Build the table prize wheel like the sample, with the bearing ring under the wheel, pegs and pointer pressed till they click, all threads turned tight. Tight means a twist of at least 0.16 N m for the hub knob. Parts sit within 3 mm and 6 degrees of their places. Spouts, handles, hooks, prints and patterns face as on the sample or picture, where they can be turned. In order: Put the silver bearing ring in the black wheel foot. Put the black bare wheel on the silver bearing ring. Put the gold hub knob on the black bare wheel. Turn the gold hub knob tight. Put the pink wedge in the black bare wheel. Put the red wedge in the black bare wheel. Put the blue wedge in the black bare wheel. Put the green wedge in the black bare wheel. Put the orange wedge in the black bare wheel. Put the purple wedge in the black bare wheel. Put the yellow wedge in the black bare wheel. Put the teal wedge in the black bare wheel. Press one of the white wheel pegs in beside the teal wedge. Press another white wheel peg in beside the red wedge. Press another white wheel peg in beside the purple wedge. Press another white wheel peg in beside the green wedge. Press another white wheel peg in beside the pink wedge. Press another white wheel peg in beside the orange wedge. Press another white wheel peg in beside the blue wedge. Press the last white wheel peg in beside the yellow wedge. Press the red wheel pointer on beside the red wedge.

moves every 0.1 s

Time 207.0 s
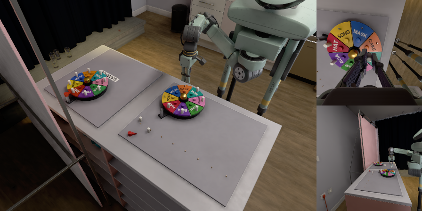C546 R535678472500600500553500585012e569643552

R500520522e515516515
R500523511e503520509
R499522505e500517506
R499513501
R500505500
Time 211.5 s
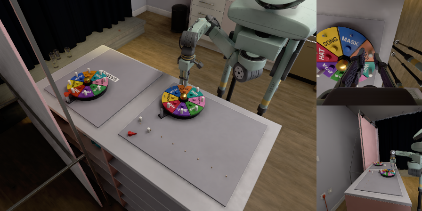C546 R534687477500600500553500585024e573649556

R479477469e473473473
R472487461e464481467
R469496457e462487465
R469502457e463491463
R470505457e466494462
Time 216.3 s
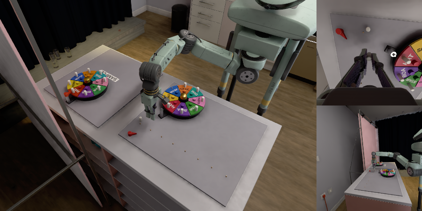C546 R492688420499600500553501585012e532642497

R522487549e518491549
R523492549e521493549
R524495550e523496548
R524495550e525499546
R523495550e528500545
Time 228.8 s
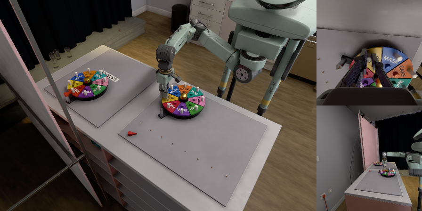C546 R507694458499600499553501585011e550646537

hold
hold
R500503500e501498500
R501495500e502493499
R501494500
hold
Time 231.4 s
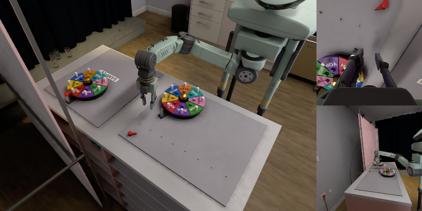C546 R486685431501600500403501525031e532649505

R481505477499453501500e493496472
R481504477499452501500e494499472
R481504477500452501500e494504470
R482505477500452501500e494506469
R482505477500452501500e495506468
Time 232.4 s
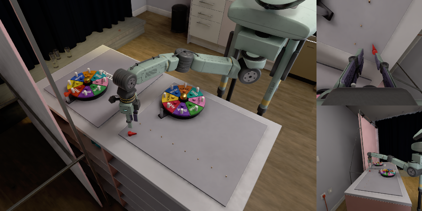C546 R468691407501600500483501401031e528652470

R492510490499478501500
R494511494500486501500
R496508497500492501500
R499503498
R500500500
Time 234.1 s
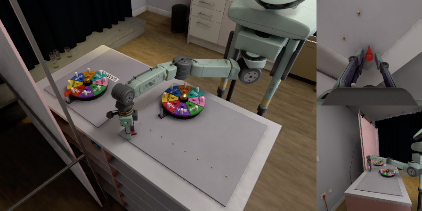C546 R465706404500600500504500400031e526660468

hold
R500500500500500500469
hold
hold
hold
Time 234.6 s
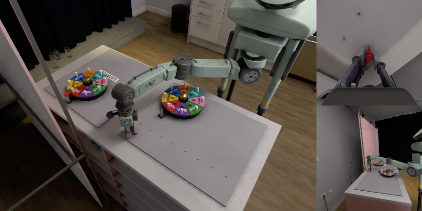C546 R465706404500600500504500400019e526660468

hold
hold
hold
hold
R503494502500499500500
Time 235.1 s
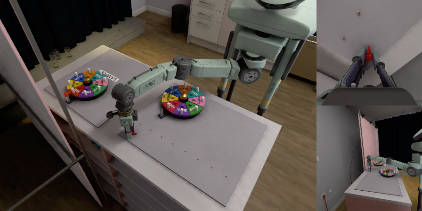C546 R465706404500600500505500400018e526660468

R508485506500497500500e500489511
R517477513500493500500
R529473522500487499500
R538472529500483499500
R541473531500482499500e506486550
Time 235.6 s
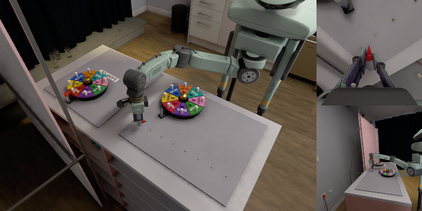C546 R478693414499600499525500403018e527655484

R542475531501482499500e512477548
R543476532501481498500e515477545
R541479531500482498500e515486542
R537482528500484498500e513494535
R531490523500486499500e510498528
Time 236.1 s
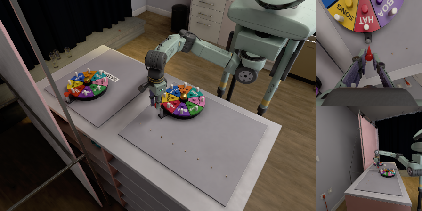C546 R498682430499600500553500415018e533647508

R522499516501490499500
R511505508500495499500
R504504503500498499500
hold
hold
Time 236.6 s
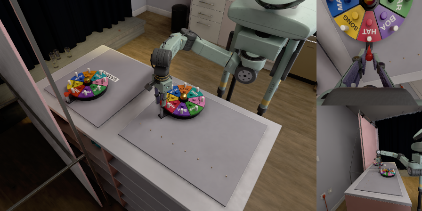C546 R503683433500600500559500419018e535648514

hold
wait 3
R499507499
R499514499
R499516499
R500514500
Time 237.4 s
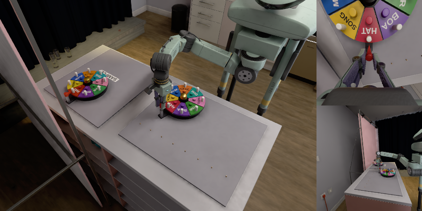C546 R502688433500600500559500419018e534650514

R500511500
R500509500e501500502
Re501499501
hold
hold
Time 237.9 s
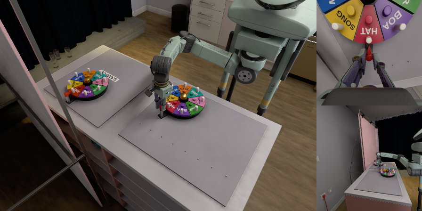C546 R502691433500600500559500419018e534652514

hold
R500505500
R500510500
R500511500
R500512500
R500514500
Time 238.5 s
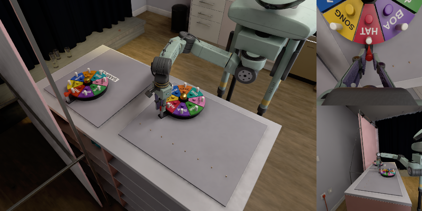C546 R502693433499600499559500419018e534653515

R499515500
hold
hold
R499506499
R499500499e501496500
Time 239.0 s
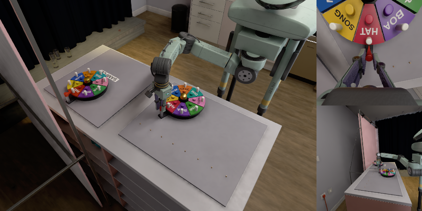C546 R502693433500600500559500419018e534654515

R500499499
R500498499
hold
hold
R500498499500500500511
hold
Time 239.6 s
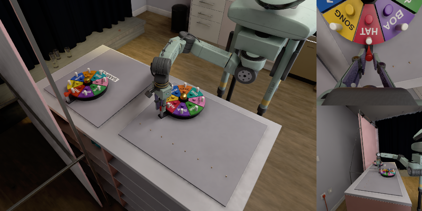C546 R502693433500600499559499419022e534653515

hold
hold
R499494501
R499483501
R500469500
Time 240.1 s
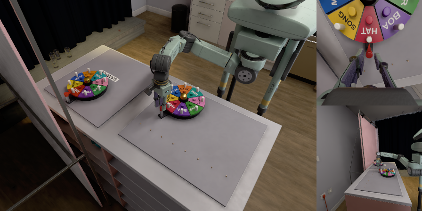C546 R502688433500600500559500419029e534651514

R500457499e504477492
R501457499e505475491
R501465500e504481492
R500479500
R499492500
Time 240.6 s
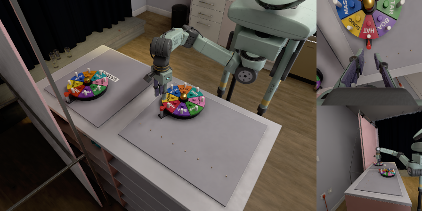C546 R502671432500600500559500419029e536642510

hold
hold
hold
hold
hold
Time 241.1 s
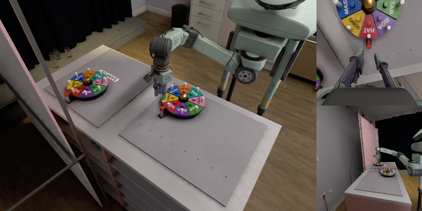C546 R502671432500600500559500419029e536641510

hold
hold
hold
hold
hold
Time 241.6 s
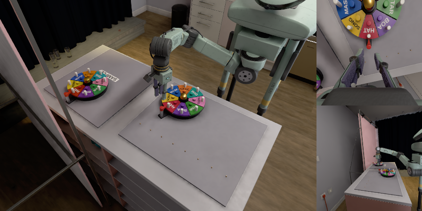C546 R502671432500600500559500419029e536641510

done
